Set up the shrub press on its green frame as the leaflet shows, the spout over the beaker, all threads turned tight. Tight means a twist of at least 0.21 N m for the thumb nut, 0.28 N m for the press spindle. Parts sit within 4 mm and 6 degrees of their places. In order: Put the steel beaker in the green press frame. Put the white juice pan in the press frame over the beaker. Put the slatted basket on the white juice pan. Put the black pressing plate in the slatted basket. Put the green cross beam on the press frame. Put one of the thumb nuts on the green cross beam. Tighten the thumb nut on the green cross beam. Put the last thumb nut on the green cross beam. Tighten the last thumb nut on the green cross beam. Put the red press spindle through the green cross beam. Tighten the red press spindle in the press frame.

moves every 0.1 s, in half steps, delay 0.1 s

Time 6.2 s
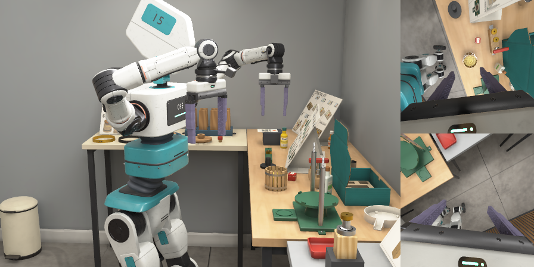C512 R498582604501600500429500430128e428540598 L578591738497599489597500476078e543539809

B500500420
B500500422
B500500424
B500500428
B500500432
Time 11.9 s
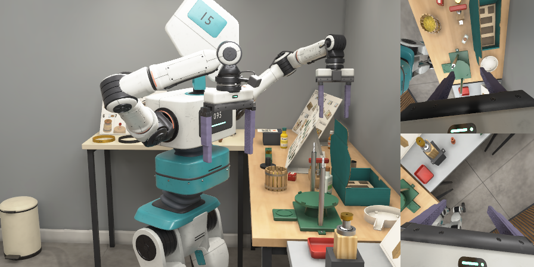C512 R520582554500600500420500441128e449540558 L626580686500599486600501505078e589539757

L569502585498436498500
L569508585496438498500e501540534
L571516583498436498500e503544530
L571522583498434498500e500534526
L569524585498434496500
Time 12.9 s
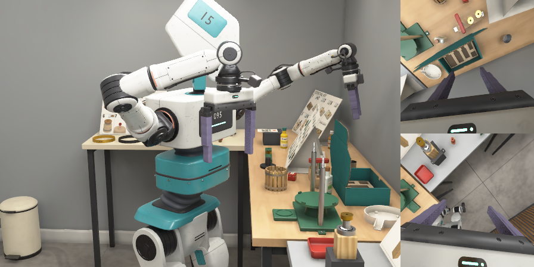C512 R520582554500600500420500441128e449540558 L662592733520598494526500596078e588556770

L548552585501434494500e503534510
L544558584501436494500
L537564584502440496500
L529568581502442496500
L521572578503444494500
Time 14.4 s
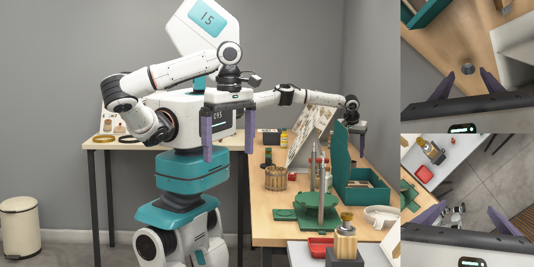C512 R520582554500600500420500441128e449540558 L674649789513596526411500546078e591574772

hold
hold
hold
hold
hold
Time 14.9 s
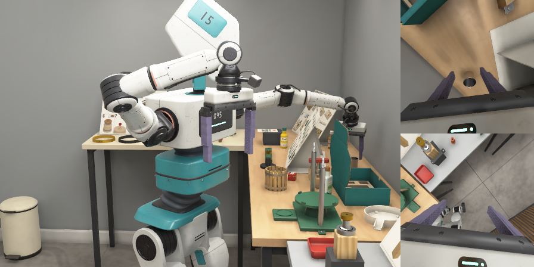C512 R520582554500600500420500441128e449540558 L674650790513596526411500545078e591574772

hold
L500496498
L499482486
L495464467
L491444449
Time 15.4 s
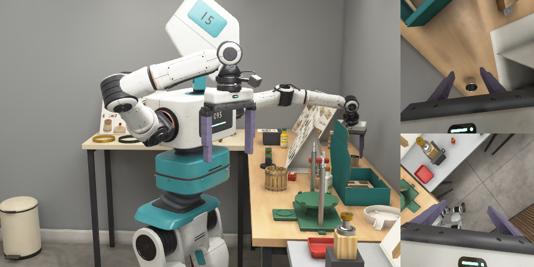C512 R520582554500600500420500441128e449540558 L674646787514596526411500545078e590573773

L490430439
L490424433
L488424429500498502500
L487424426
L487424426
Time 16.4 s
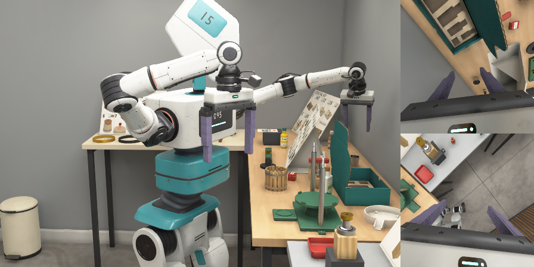C512 R520582554500600500420500441128e449540558 L666605748513595527410500543078e594561765

L479432422500496500500
L473438419e512456457
L469442417500496502500e504450456
L462452414500496502500e500448458
L452462413500496502500e497454464
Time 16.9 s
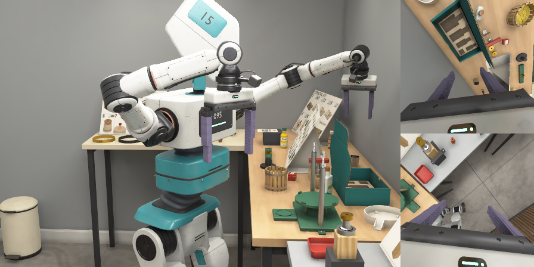C512 R520582554500600500420500441128e449540558 L658588725512595527408500540078e596549753

L444474415500494500500e497466470
L439486416e496472474
L433494420498496502500e496474476
L429496421498496502500e492468473
L427500423e489464471
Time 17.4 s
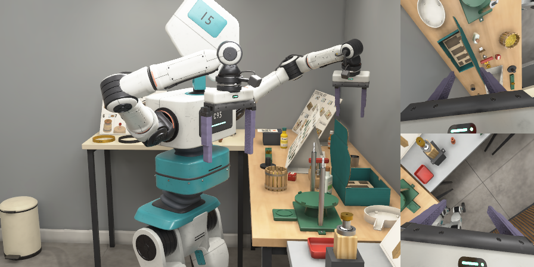C512 R520582554500600500420500441128e449540558 L641584703511595528407500536078e595540745

L425502423500498502500
L425502423
L425502423498498502500e488464459
L423504425e482460454
L423502425498498502500e484468450
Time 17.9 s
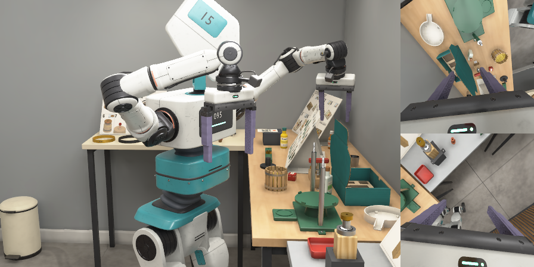C512 R520582554500600500420500441128e449540558 L620584682511595528406500535078e592530735

L423502425e481468444
L423502425498498502500e473462441
L423502425e474468437
L422502427500498500500e474476435
L426504429500496500500e464472434
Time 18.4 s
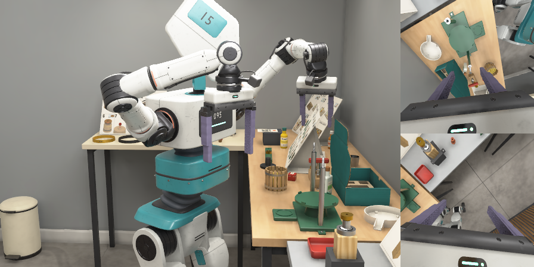C512 R520582554500600500420500441128e449540558 L599585662510595529406500533078e585522718

L432502436498496502500e461474440
L446500451498494502500
L465502467498494500500
L484502482
hold
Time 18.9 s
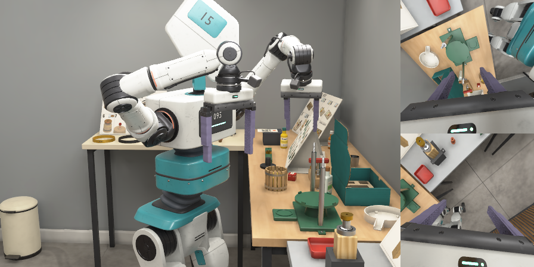C512 R520582554500600500420500441128e449540558 L586585650509595529404501529078e578518706

hold
L500500500500500502500
L500500500
hold
hold
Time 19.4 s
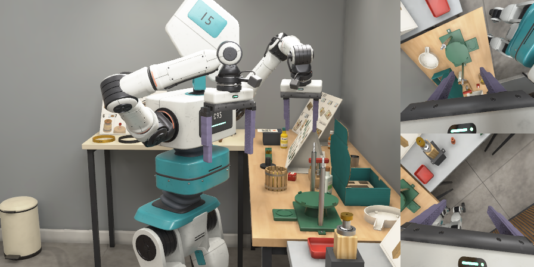C512 R520582554500600500420500441128e449540558 L586585650508596528404500529078e578518706

B500500495
B500500487
B500500477
B500500468
R498500500 L500500498 B500500459
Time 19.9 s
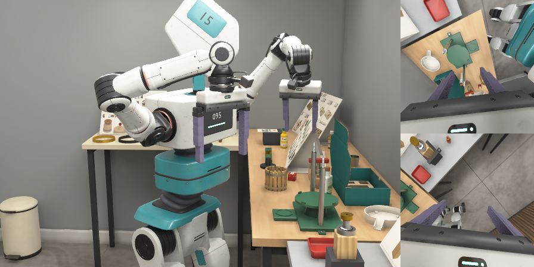C512 R512582552500600500416500446128e441540561 L584585644510596528406500535078e580518700

B500500451
R498500500 B500500443
R498500498 B500500437
B500500432
R498500500 L498500498 B500500427
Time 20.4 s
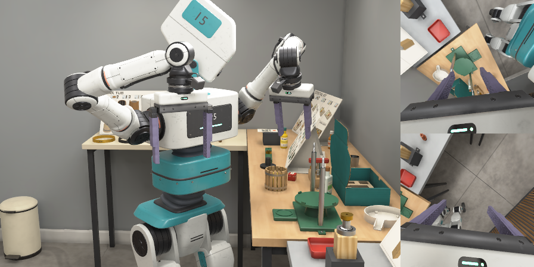C512 R482582549500600500406500466128e416540573 L574585623516595525416500555078e582518679

B500500423
B500500421
B500500420
B500500420
B500500420
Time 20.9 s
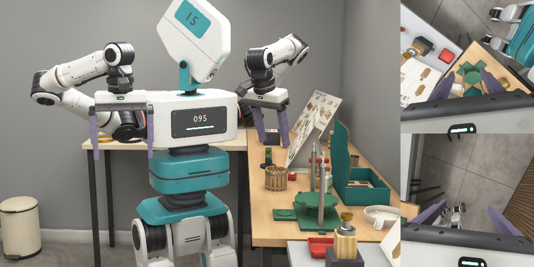C512 R443582556500600500400500495128e387540599 L552585599523595519436500577078e577518650

B500500422
B500500426
B500500431
B500500436
B500500442
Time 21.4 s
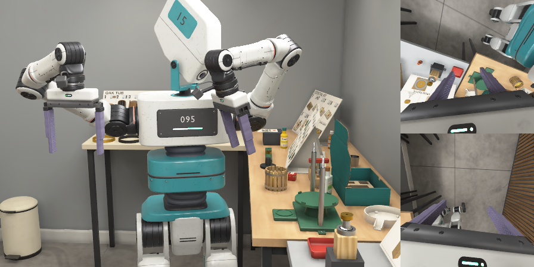C512 R411582573500600500403500523128e368540629 L527585584527595512460500591078e565518626

L501500501 B500500449
B500500456
R501500498 B500500465
B500500474
L503500500 B500500484
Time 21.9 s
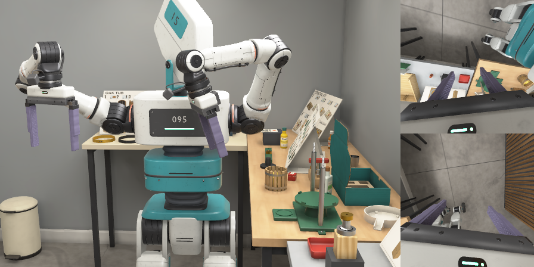C512 R395582585500600500407500537128e362540648 L512585579529595508474500597078e556518615

R504500498 B499500493
B491500499
B477500500
B462500500
B454500500
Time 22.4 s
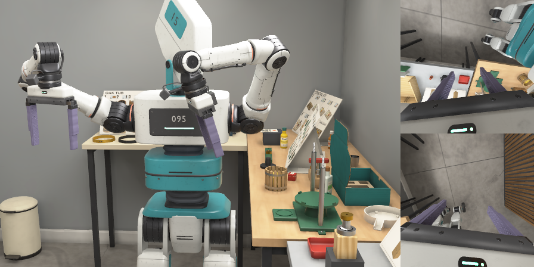C512 R395583594500600500408500538128e362540657 L512586587529595508475499597078e556518623

B456500500
B467500499
R499502494 B484500500
B498500504
B503500513
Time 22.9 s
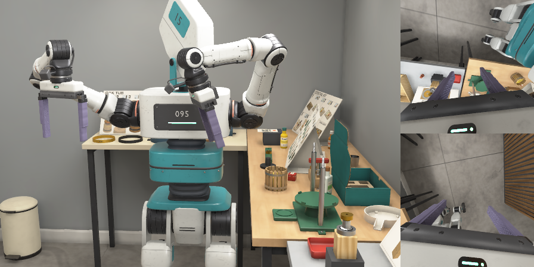C512 R397582610500600499408500538128e364540672 L514585603529596507475500597078e558518638

B502500525
L503500502 B500500536
B500500546
R501500498 L503500500 B500500555
B499500562
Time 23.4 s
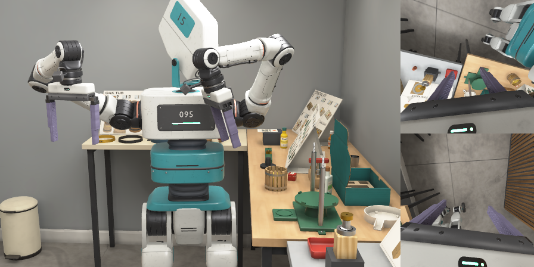C512 R411582596500600500403500524128e370540653 L529585607527596512461500592078e567518648

R501500499 B499500568
B500500573
R503500500 B500500577
B500500578
B500500578
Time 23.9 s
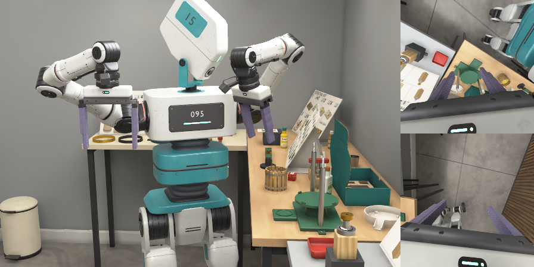C512 R445582579500600500400500496128e389540622 L554586622523596519437500578078e579518673

B500500576
B500500573
B500500567
B500500561
B500500553
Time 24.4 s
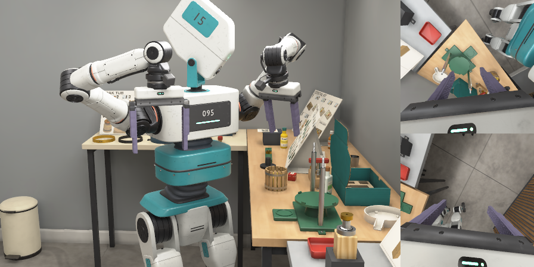C512 R479582572500600500405500470128e414540599 L573586642517596524419500558078e584518698

R498500500 B500500544
R498500498 B500500533
B500500522
R498500498 L498500498 B500500511
R496500501
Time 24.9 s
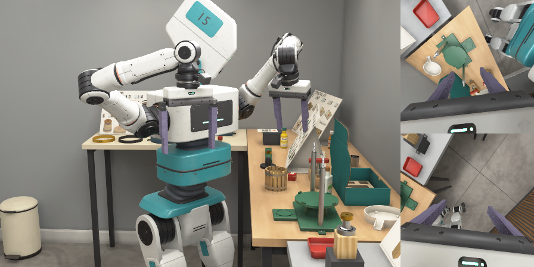C512 R494582572500600500409500459128e426540592 L580585652514596526413500549078e584518709

hold
hold
hold
hold
B502500505
B507500519
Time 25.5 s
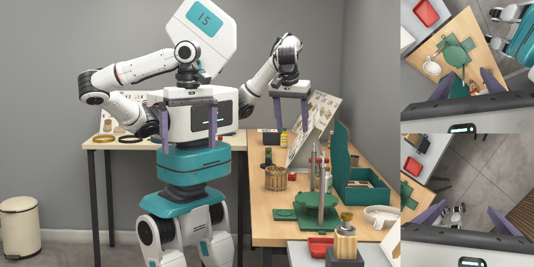C512 R493582572500600500409500459128e426540591 L579585652514596526413500549078e584518709

B513500537
R506502499 B518501552
R506500500 L504502502 B521501561
B522501563
B520501559
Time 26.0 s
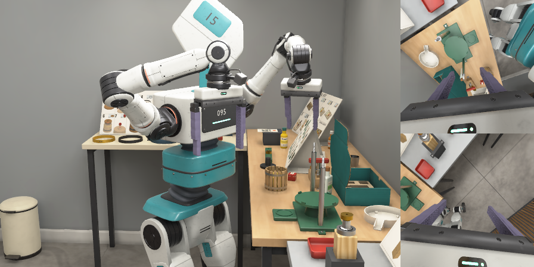C512 R522582569500600500417500444128e456540575 L593586663510596528406500533078e588518721

B517501549
B512501534
L498498500 B505500516
R494500499 L496498497
hold
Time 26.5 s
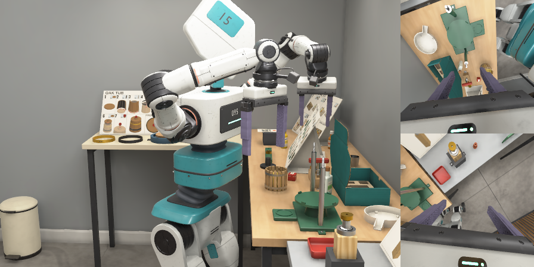C512 R545582570500600500425500434128e474540568 L603586673505596529402499520078e590518728

hold
hold
hold
hold
L511496518500506500500
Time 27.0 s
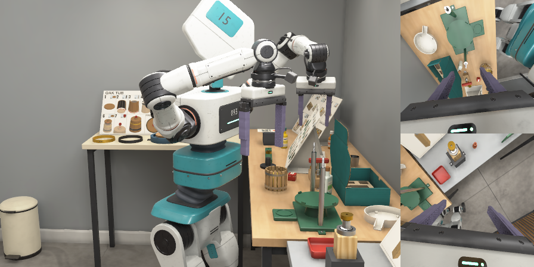C512 R544582570500600500425500434128e473540568 L602586672506596529402500521078e589518727

L525494541500512500500
L539492566500514500500
L548490582500512500500
L553488589500510500500
L555488591500508500500
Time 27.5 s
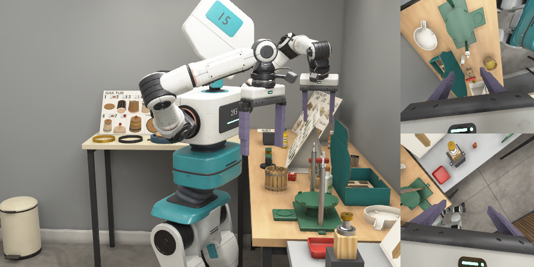C512 R544582570500600500425500434128e473540568 L611583687509596528405500530078e593520745

L557490591502508500500
L557490591502508498500
L557492591502506498500e498524571
L557492591502506500500e497526564
L559494590502506500500e498530559
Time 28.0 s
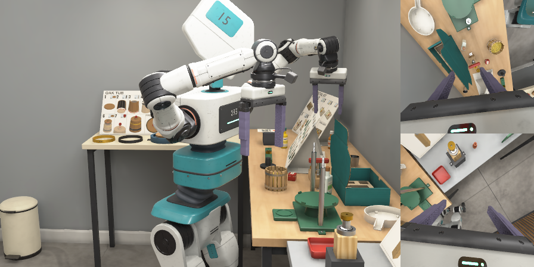C512 R544582570500600500425500434128e473540568 L627581712511596527407500537078e594527766

L560498588500506498500e498532555
L562504588e499534551
L562510588502504498500e503538543
L562520586e509550540
L560530584502502500500
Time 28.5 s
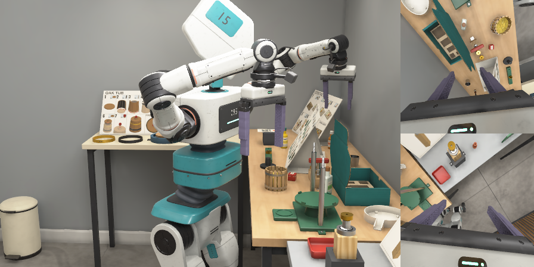C512 R544582570500600500425500434128e473540568 L643582736512596526409500542078e594539779

L557540581
L553548578
L550556576e502556533
L546562573500502498500
L544568573
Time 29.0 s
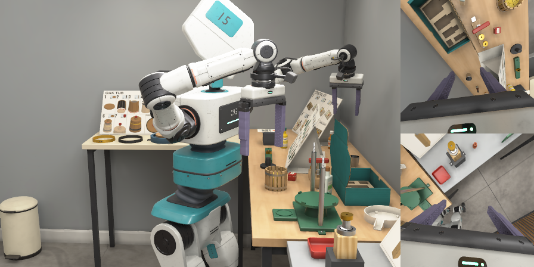C512 R544582570500600500425500434128e473540568 L658595758511596526409499542078e595553788

L540568572e497552526
L536570569
L536572569
L536574569
L534574569e500540510
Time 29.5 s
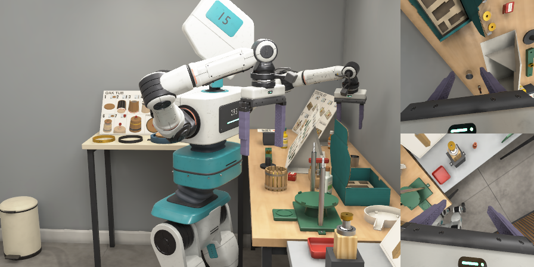C512 R544582570500600500425500434128e473540568 L668614778512596526410499543078e594564794

L533574567
L532576569500502498500
L533576567
L531576564
L532572561500502498500
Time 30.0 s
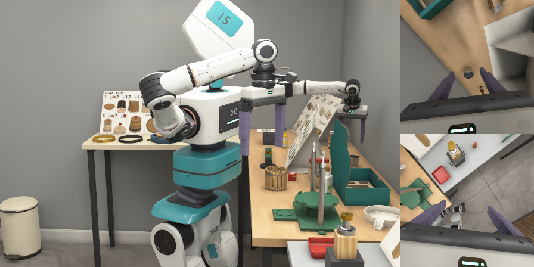C512 R544582570500600500425500434128e473540568 L677635796512596526410499543078e596570794

L530568558
L523554543500502498500e515524486
L515536527500504498500e508520491
L510518514
hold
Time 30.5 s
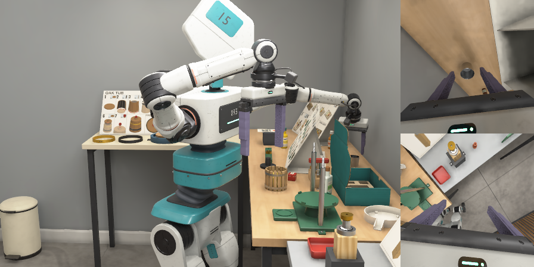C512 R544582570500600500425500434128e473540568 L682650809513596526411499545078e600574790

hold
hold
L506502511
L512504522
L513518521
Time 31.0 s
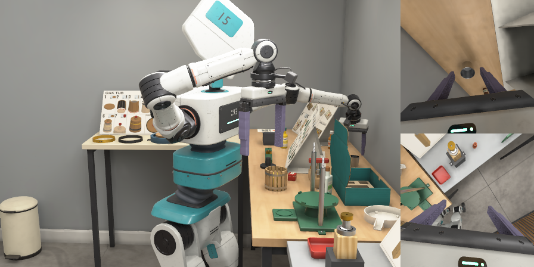C512 R544582570500600500425500434128e473540568 L684650811513596526411500546078e601575788

L508534514
L506540511
L506538509
L505530509
L503522507
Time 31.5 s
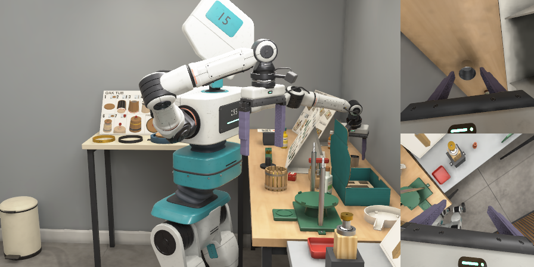C512 R544582570500600500425500434128e473540568 L686659814513596526411500546078e605579783

L502512502
hold
hold
L500500500500500500460
L500500502500500500460
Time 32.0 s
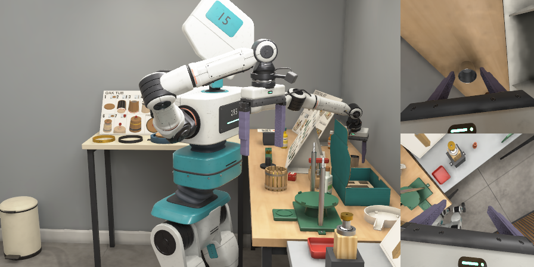C512 R544582570500600500425500434128e473540568 L686661815513596526411500546078e605580783

L500500500500500500460
hold
L500500500500500500460
L500500500500500500460
L500500500500500500490
L500500500500500500490
L500500500500500500490
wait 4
L500478498500502500500
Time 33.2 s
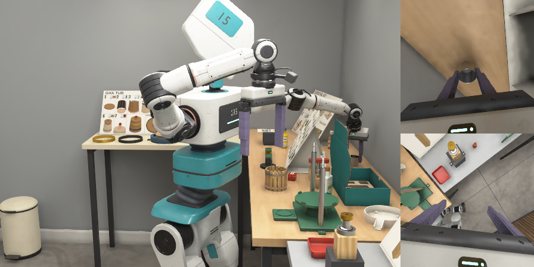C512 R544582570500600500425500434128e473540568 L686661815513596526411500546051e605580783

L499456494500506500500
L496434477500514500500
L493420460500524500500
L491412446500532500500
L488412439500538500500
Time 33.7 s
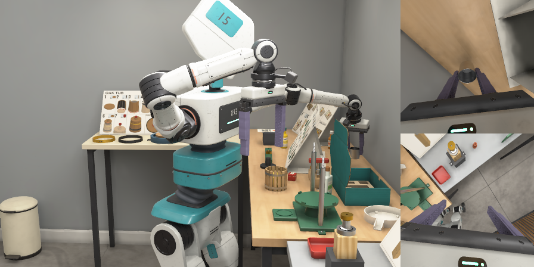C512 R544582570500600500425500434128e473540568 L685645808517595524418500558051e598573792

L487412435500540502500
L484412430500538502500
L482414428500538502500
L480416427498540502500
L476418429498540502500
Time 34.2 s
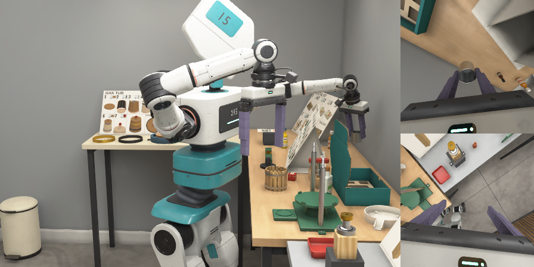C512 R544582570500600500425500434128e473540568 L681621790525595517444500583051e592571797

L473420426500538502500
L469422425500536502500e503476494
L467422423500534502500
L461426424500532502500
L453432423500530502500
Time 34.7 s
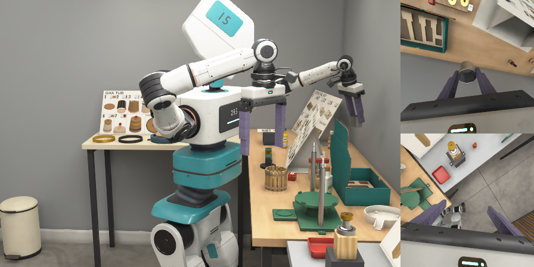C512 R544582570500600500425500434128e473540568 L673599770529595507476500597051e593566796

L447436423500528502500
L441442422498524502500
L435450421498522502500
L430458423500522502500
L425468422500520502500e502474490
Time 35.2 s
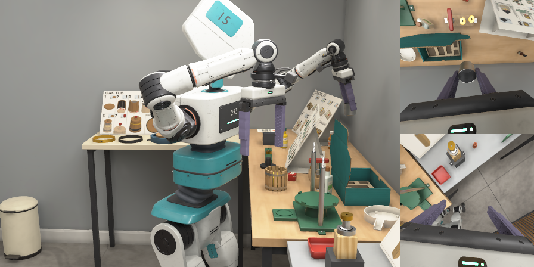C512 R544582570500600500425500434128e473540568 L657583750530595500500500600051e594562794

L421478421500520502500
L419490421498524502500
L419502419497528504500
L421516417499534504500
L426528414499540504500
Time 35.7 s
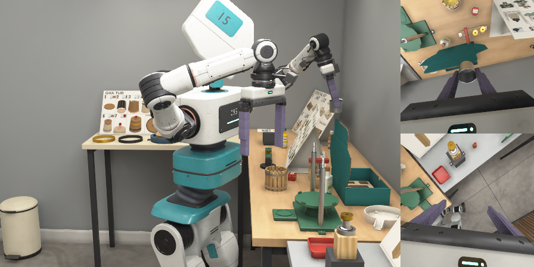C512 R544582570500600500425500434128e473540568 L635580729530595494522499597051e595557791

L434546415497548504500e506496491
L439560418497554504500e505502495
L448574428498558502500
L458586438498560502500
L470594454497556504500
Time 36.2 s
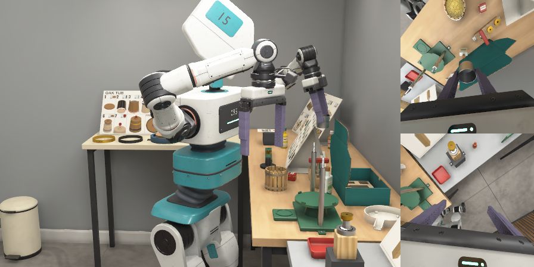C512 R544582570500600500425500434128e473540568 L619595708524595482565498576051e597559790

L479594468497550504500
L487578481498536502500
L494556491500524500500
L496528497500512500500
hold
